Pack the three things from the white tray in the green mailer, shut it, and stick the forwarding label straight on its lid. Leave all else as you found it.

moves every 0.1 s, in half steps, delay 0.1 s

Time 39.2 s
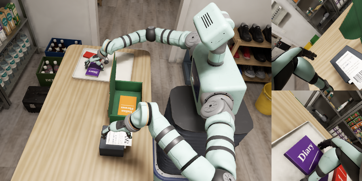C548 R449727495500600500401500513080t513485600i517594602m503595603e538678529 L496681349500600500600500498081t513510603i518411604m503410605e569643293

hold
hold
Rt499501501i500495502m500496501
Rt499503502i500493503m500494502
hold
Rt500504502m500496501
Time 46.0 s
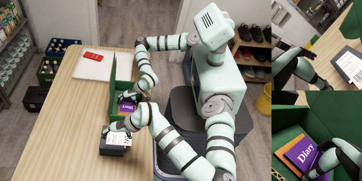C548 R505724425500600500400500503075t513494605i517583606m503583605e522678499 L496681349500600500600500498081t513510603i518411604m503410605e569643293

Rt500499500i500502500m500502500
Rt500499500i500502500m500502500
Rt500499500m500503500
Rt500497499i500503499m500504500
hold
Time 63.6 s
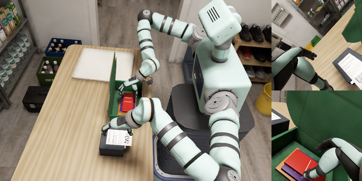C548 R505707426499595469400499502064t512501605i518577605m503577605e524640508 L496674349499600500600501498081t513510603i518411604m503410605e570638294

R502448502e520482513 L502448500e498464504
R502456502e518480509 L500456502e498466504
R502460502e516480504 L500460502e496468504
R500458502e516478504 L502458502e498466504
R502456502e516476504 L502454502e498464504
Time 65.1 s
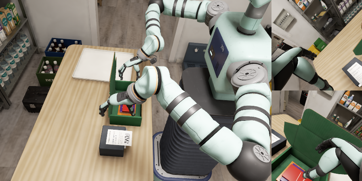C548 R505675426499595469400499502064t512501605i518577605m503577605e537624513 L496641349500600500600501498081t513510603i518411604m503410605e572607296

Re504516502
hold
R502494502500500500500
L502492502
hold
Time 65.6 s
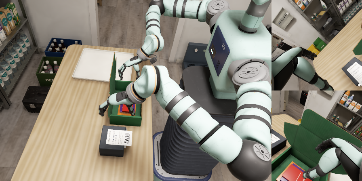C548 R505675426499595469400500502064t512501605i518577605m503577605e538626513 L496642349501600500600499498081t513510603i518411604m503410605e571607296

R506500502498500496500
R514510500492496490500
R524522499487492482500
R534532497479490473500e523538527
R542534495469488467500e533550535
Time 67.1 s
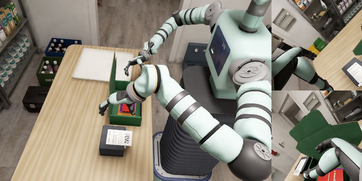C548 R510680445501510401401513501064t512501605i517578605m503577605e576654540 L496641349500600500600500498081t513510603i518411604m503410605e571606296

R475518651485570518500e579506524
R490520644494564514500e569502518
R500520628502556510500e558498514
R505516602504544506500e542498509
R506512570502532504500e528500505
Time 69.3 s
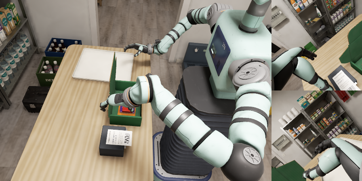C548 R505686490437500422422500563064t512501605i517578605m503577605e601654548 L495653364507595530599496489081t513510603i518411604m503410605e569615297

L498556574566504498500e500562504
L496550568572498500500e504568506
L492546554574488504500e514578506
L487542534572478508500e522582509
L486542514570470510500e526580511
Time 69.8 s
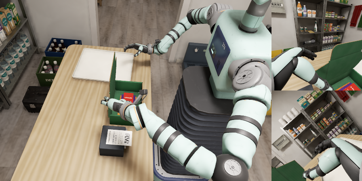C548 R505686490437500422422500563064t512501605i517578605m503577605e601654548 L493665381504562578600503492081t513510603i518411604m503410605e570630298

L486544490564460510500e532578511
L487548470556454510500e538574513
L493550454546452509500e538564513
L502552446538452507500e540556513
L508550444530454503500e538548513
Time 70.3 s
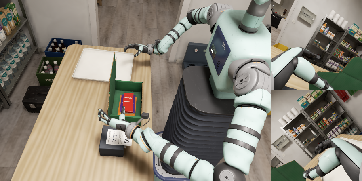C548 R505686490437500422422500563064t512501605i517578605m503577605e601654548 L488677375466515593594506534081t513510603i518411604m503410605e579649301

L512546448522460501500e532538511
L513536458514468500500e524530511
L511522472508480502500e516520508
L506510488504490500500e508510504
L502502498502496500500e502504502
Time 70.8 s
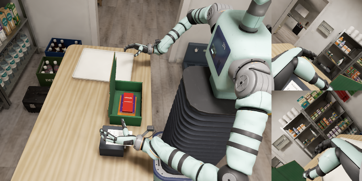C548 R505686490437500422422500563064t512501605i517578605m503577605e601654548 L490686364441501581581501559081t513510603i518411604m503410605e587658303

L502498500
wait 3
L502496500
L504494500
hold
hold
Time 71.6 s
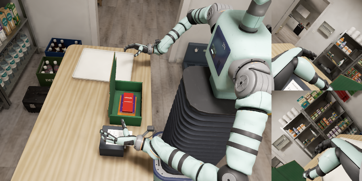C548 R505686490437500422422500563064t512501605i517578605m503577605e601654548 L490686364440500580580500560081t513510603i518411604m503410605e587658304

hold
R488496492t500504500i500496500m500495500 L494496508t500495501i500505501m500505500
R471496483t500509500i500490500m500490500 L485494518t500490501i500510501m500511500
R451498472t500511500i500490500m500490500 L481496529t500489501i500512501m500512500
R437498464i500495500m500498500 L479496537500502500500t500487500i500512500m500512500
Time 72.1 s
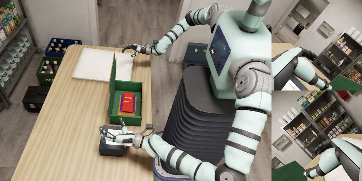C548 R500686488437500422422500563053t513506605i517572606m503571606e599656547 L488686366440500580580500560073t513504605i518418606m504417605e586659305

R439496458500502502500t500499500m500498500 L485498542t500488500i500511500m500512500
R449496452t500502500i500498500m500498500 L495496540t500492500i500505500m500508500
R472496449t501510499i500492499m500495499 L503496538t500490500i500506500
R492496450t500501500i500498500m500498500 L505496540t500498500i500502500
R502496450t500506499i500496499m500497499 L505496540t500495500i500503500m500502500
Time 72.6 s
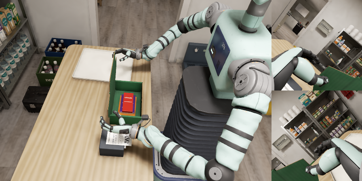C548 R487686475436499423423500564038t513515605i517564605m503566605e586664537 L485686377441500580580500559046t513489605i518431606m504430605e581664311

R501496452t500496500i500503500m500501500 L503496536t501482497i500512499m500508499
R501496458t500498500 L503496532t500499500i500502500m500501500
R501498466 L501498524t500503500m500501500
R503498480 L502498514
hold
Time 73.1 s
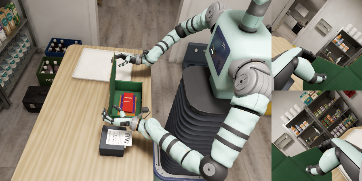C548 R487686464436500423423500564041t513513605i517566605m503566605e583669531 L485686386441500580580500559039t513486604i518434606m504433605e579668316

hold
hold
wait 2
R500498502
hold
hold
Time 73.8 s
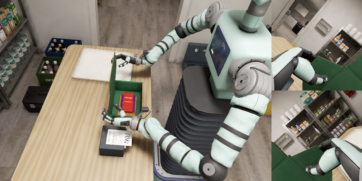C548 R487686464436500423423500564041t513513605i517566605m503566605e583669531 L485686386441500581581500559041t513488604i518434606m504433605e579668316

hold
Rt500505500i500495500m500495500 Lt500495500i500505500m500505500
hold
Rt500505500 Li500506500m500505500
Rt500505500i500496500m500495500 L502496500t500496500i500506500m500505500
Rt500504500i500496500m500495500 Lt500496500i500506500m500505500
Rt500504500i500496500 Lt500496500i500506500m500505500
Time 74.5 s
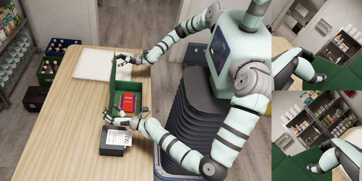C548 R487686464436500423423500564029t513518605i517560605m503560605e583669531 L485686386441500581581500559029t513482604i518441606m504440605e579668316

Rt500504500i500496500m500495500 Lt500496500i500506500m500505500
Rt500505500i500496500m500495500 Lt500496500i500506500m500505500
Rt500505500i500496500 Lt500496500i500500499m500505500
Rt500505500i500496500m500495500 Lt500496500i500499500m500505500
Rt500505500i500496500m500495500 Lt500496500m500505500
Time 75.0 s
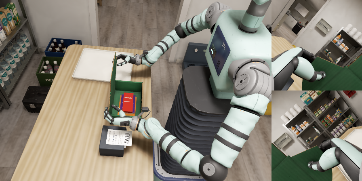C548 R487686464436500423423500564017t513525605i517555605m503553605e583669531 L485686386441500581581500559017t513477605i518447605m504447605e579668316

Rt500505500i500496500m500495500 Lt499495500i500499500m500505500
Rt500505500i500501500m500495500 Lt499495500m500505500
Rt500505500m500495500 Lt500495500m500505500
Rt499500500i500502500m500495500 Lt500495500m500501500
Rm500495500 Lt500495500
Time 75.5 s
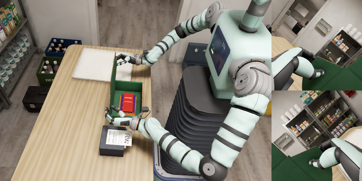C548 R487686464436500423423500564007t513530605i517554605m503546606e583669531 L485686386441500580580500559008t513470605i518446605m504453606e579668316

Rt501514495i500492498m500496498 Lt500498500m500501499
Rt503527487i500484494m501493495 Lt501488495i500508498m500507497
Rt505536480i499478490m501490493 Lt503476488i499516494m500512494
Rt505531481i499484492m501488492 Lt504469481i499521490m501515492
R506496500500506500500t504529483i498485493m500487492 L508496502500494500500t504472483i499516492m501515491
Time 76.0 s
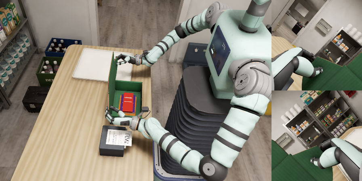C548 R487686464437500423423500563000t513536603i519547603m504546605e583669531 L485686386441500581581500559000t513464603i517452603m502454606e578668316

R516496498500518500500 L516498504500482500500m503515491
R522496497500526500500 L522498509500474500500t504474484i500515493m503516491
R520498493500530500500 L522498511500470500500m501516491
R516498492498532500500 L518498511500468500500t504474485
R512498490498534500500 L514498510500466500500
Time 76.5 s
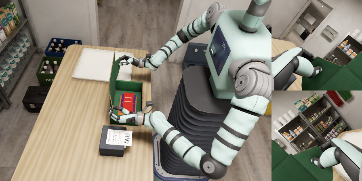C548 R490686463423500437437500577000t513536603i515547603m505546605e586675526 L488686388426500567567500574000t513462602i516452603m502454606e582674321

R510498490500534500500m499486491 L512498510502466500500
R510498490500534500500 L512498510502466500500
R510498490498534500500e508532434 L512498510500466500500
R510498488498534500500 L512498512500466500500e508528568
R513498482500528500500 L512498516500472500500e508522564
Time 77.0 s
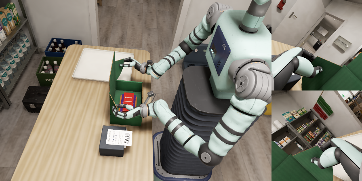C548 R493686461406500467467500594000t513536603i515547603m504546605e591686506 L491686389408500538538500592000t513463603i517452603m503454606e587686340

R515498476500520500500 L515498524500480500500e510520558
R515498466500508500500t505527485m500485491 L517498533500492500500t503475485m502517490e507512540
R511498458500490500500 L513498542500510500500
R513502462500484500500 L513502538502516500500
R523510477t504528483i502487494 L523510525i500512495
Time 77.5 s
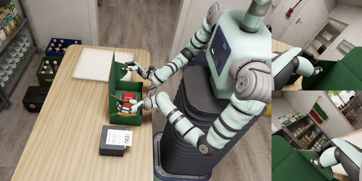C548 R496686454404500471471500596000t513536604i514545602m503546605e592689498 L495686396406500534534500594000t513464603i517455602m502454605e589688348

R533518483 L534518513t504472483i500510496
R538524485 L538522507
R536528489t504527484m501482490 L536526505t503473484m502520488
R532532493498494500500 L532530503
R528534497t504526485i503485493m501480488 L528532501500504498500
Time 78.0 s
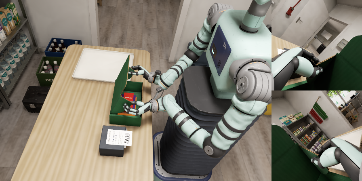C548 R505692453405499470470499595000t513537603i514547603m504549606e598690498 L504692398406499535535500594000t513464603i518454603m503452606e595689347

R524534497 L524530501
R518526499 L516522500
L508510502
hold
R500502496
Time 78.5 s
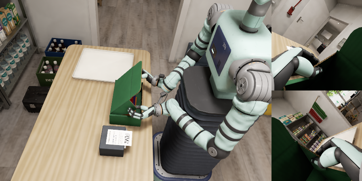C548 R510698453405499469469499595000t513536603i514546602m504548606e603690499 L508698397407500535535500593000t512464603i518454602m504452606e599690346

hold
Lt502486494i499505498m500511494
Lt501500500i500501500m500501500
Lt500501500i500499500m500499500
Rt503526485i502486494m501480487 Lt500501500i500498500m500498500
Lt500501499i500498500m500498499
Lt500502499i500498500m500497499
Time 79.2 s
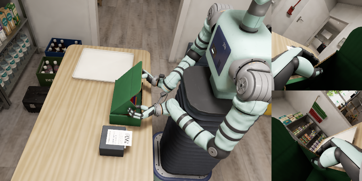C548 R510698453405499469469499595000t513536603i514546602m504548606e603690499 L509698397407500536536500593002t512466603i518452603m504450607e600690346

Lt500511501i501489502m500490499
Lt500517502i500479502m500485499
Lt501516501i500476501m500484498
Li500487500m500492499
Lt501505500i500499500m500499500
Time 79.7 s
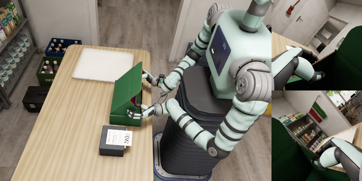C548 R510698453405499469469499595000t512536603i514545602m503548605e603690499 L508698398407500537537500593032t512480604i518433605m504436605e599690346

L500498498i500506501m500503501
L510498498i500507501
L530498497i500505500
L544496495496502500500
L552490492492506502500
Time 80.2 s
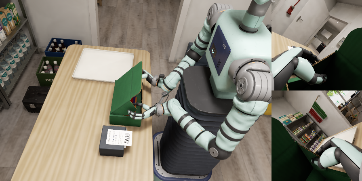C548 R510698453405499469469499595000t512536603i514545602m503548605e603690499 L511698397407500537537500593037t513485604i518435606m504436605e602690345

L542484487484510502500
L519478483476516501500
Rt502527485i502488495 L503474480470518503500
L499474478470520503500e484472435
L497474478470520503500
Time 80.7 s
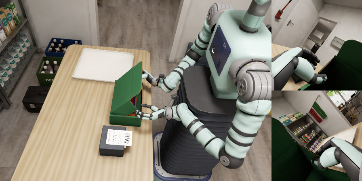C548 R510698453405499469469499595000t512536603i514545602m503548605e603690499 L520694394412507546547517587036t513485604i518436605m504436605e608686334

L497472480470518503500
L499472480470518503500
L499472482470520503500
L496472484470520503500
Rm502480487 L494470488470520503500
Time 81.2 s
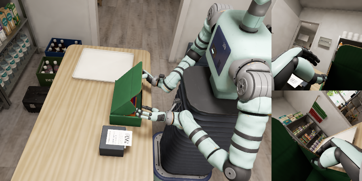C548 R510698453405499469469499595000t512536603i514546602m503548605e603690499 L519687389421521558561541568036t513485604i518436605m504436605e603676317

L494466492470518501500
L492464498470518501500
L492464502470520503500
L492462502470520503500
L492462502470518503500
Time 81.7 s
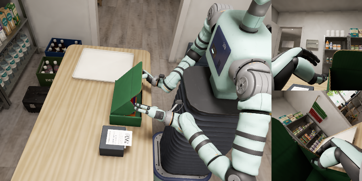C548 R510698453405499469469499595000t512536603i514545602m503548605e603690499 L518678387433539563571560538036t513485604i518436605m504436605e594660303

L492462504470518501500
L492462504468520501500
L492464506470520503500
L493468522474518503500
L495476546480512501500
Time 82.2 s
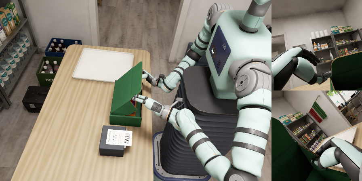C548 R510698453405499469469499595000t512536603i514545602m503548605e603690499 L516670388442554561573567509036t513485604i518436605m504436605e586647297

L496486568490506500500
L499494582496504500500
L501498586
L501500584
L502500574
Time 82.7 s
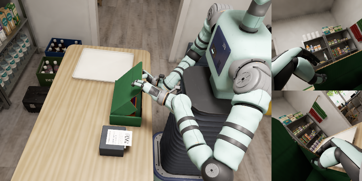C548 R510698453405499469469499595000t512536603i514545602m503547605e603690499 L515667409446560559573568498036t513485604i518436605m504436605e569657311

L502498556
L503498534
L502498514
hold
Rt501527485
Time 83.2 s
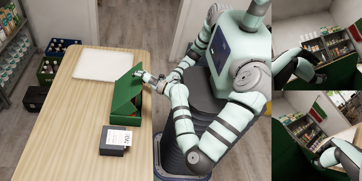C548 R510698453405499469469499595000t512535603i514545602m503547605e603690499 L515668419446560559573568498036t513485604i518436605m504436605e565662319

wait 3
L500498500
hold
hold
Lt500498500i500502500m499503500
Lt500496500i500505500m499505500
Lt500496500m500505500
Lt500496500i500504500m500505500
Lt500496500i500504500m500506500
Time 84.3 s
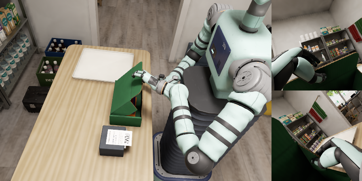C548 R510698453405499469469499595000t512536603i514545602m503547605e603690499 L515668419446560559573568498029t513482604i518440605m503440605e565662319

Lt500496500i500504500m500505500
Lt500496500i500504500m500506500
Lt500501500i500504500m500506500
Li500504500m500506500
Li500505500m500506500
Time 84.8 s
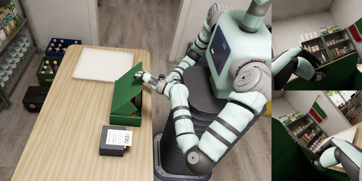C548 R510698453405499469469499595000t512536603i514545602m503547605e603690499 L515668419446560559573568498019t513478605i518445605m503448606e565662319

Li500505500m500506500
Li500505500m500506500
Li500505500m500505499
Li500505500
Li500505500
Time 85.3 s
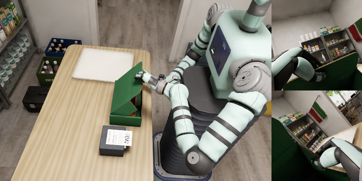C548 R510698453405499469469499595000t512536603i514545602m503547605e603690499 L515668419446560559573568498013t513480604i518452605m503457606e565662319

Lt500497500i500503500
Lt501487498i499506498m500503499
Lt500496500i500502500m500500501
Lt500494499i500503499m500501500
Lt501484494i499510495m501504497
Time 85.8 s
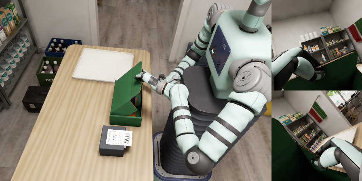C548 R510698453405499469469499595000t512536603i514545602m503547605e603690499 L515668419446560559573568498003t513475604i517459605m503460605e565662319

L502498500500500502500t503471487i498518489m501509494
L506502498500500510500t504468484i498518489m501509494
L512508498501500520500i499519489m500509495
L516512498501500528500i498520488m501509495
L518514499501500532500i498521488m501510495
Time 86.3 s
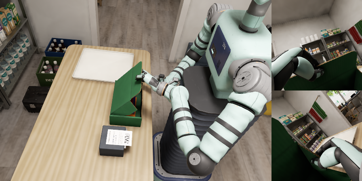C548 R510698453405499469469500595000t512535603i514545602m503547605e603690499 L516669419442555559568574498000t514470603i517461604m504461603e568664319

L516518498501500534500
L516520498501500534500i497522487m501510494
L514520498501502534500
L512520500501502532500
L510522500501500532500
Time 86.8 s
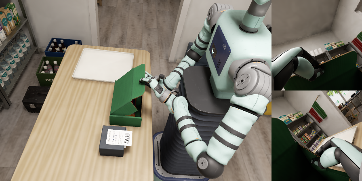C548 R510698453405499469469500595000t511535603i514545602m503547605e603690499 L520673419427531560538592499000t514470603i518460605m503461604e580673321

L508522500501500534500t502473486i497523486m501511493
L506524500501500534500
L506524500501500532500
L504522500499500528500
L502518500499500522500
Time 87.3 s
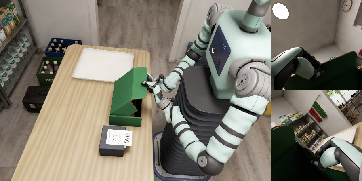C548 R509698452405499469469500595000t510535603i514545602m503547605e602690499 L523677419421506560508600500000t514470603i518460605m504461604e580677326

L500512500500500512500
L498504500500500504500
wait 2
Rt501514494i502494498m501490495
Rt500499500i500499500m500499500
Ri500501500m500501500
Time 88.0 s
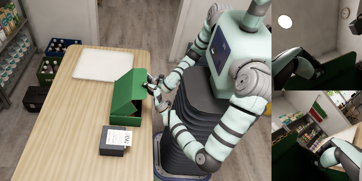C548 R509698452405499469469500595000t510535603i515545603m502547605e602690499 L523679419420500561500600500000t514470603i517461605m504461604e580677327

Rt500499500i499502500m500502500
Rt500499500i499502500m500502500
Rt500498500i499502500m500503500
Rt501490500i500510501m500508500
Rt502490501i502513502m501507500
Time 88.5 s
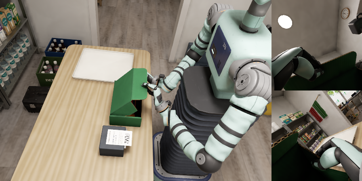C548 R510698452405499468468500595005t510532604i514549603m502551605e603690499 L523679419420500561500600500000t514470603i517461605m504461604e580677327

Ri503510502 Lt501473486
Ri503504501
R510498500t501498500i502499500
R530498499i502497500
R546496505502496500500i501497500 L498500500
